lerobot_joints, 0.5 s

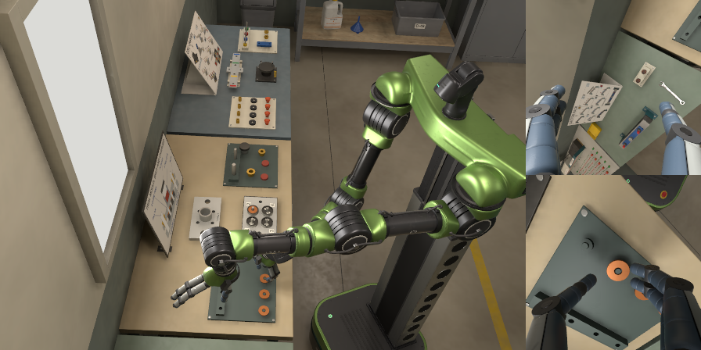R joints -22 12 86 -41 -96 -96, 540 -115 908, 0 -1 -100, -38 92 -1, 47, tips 0 -32 145, 12 32 147, -12 31 147. L joints -4 92 12 3 -115 4, 846 161 1351, 49 -4 -87, -87 -1 -49, 126, tips 0 75 145, 12 -74 147, -12 -74 147. Torso joints 737. Base. Camera 972 828 2561, -27 -63 -73, -93 35 4
{"right_j1.pos": -21.9, "right_j2.pos": 12.5, "right_j3.pos": 85.8, "right_j4.pos": -40.7, "right_j5.pos": -95.9, "right_j6.pos": -95.7, "right_grip.pos": 37, "right_thumb_x.pos": 0.0, "right_thumb_y.pos": -32.4, "right_thumb_z.pos": 145.4, "right_index_x.pos": 11.5, "right_index_y.pos": 31.6, "right_index_z.pos": 147.0, "right_middle_x.pos": -11.5, "right_middle_y.pos": 31.2, "right_middle_z.pos": 146.8, "left_j1.pos": -4.2, "left_j2.pos": 92.5, "left_j3.pos": 12.2, "left_j4.pos": 2.9, "left_j5.pos": -114.7, "left_j6.pos": 4.4, "left_grip.pos": 100, "left_thumb_x.pos": 0.0, "left_thumb_y.pos": 75.2, "left_thumb_z.pos": 145.4, "left_index_x.pos": 11.5, "left_index_y.pos": -74.1, "left_index_z.pos": 146.5, "left_middle_x.pos": -11.5, "left_middle_y.pos": -74.1, "left_middle_z.pos": 146.5, "t1.pos": 736.9, "forward.pos": 0.0, "left.pos": 0.0, "turn_left.pos": 0.0}

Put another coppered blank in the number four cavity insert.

{"right_j1.pos": -22.5, "right_j2.pos": 13.0, "right_j3.pos": 83.5, "right_j4.pos": -40.3, "right_j5.pos": -94.8, "right_j6.pos": -93.9, "right_grip.pos": 37, "right_thumb_x.pos": 0.0, "right_thumb_y.pos": -32.3, "right_thumb_z.pos": 145.4, "right_index_x.pos": 11.5, "right_index_y.pos": 31.9, "right_index_z.pos": 147.0, "right_middle_x.pos": -11.5, "right_middle_y.pos": 31.3, "right_middle_z.pos": 146.7, "left_j1.pos": -4.2, "left_j2.pos": 92.5, "left_j3.pos": 12.1, "left_j4.pos": 2.9, "left_j5.pos": -114.7, "left_j6.pos": 4.4, "left_grip.pos": 100, "left_thumb_x.pos": 0.0, "left_thumb_y.pos": 75.2, "left_thumb_z.pos": 145.4, "left_index_x.pos": 11.5, "left_index_y.pos": -74.1, "left_index_z.pos": 146.5, "left_middle_x.pos": -11.5, "left_middle_y.pos": -74.1, "left_middle_z.pos": 146.5, "t1.pos": 736.9, "forward.pos": 0.0, "left.pos": 0.0, "turn_left.pos": 0.0}
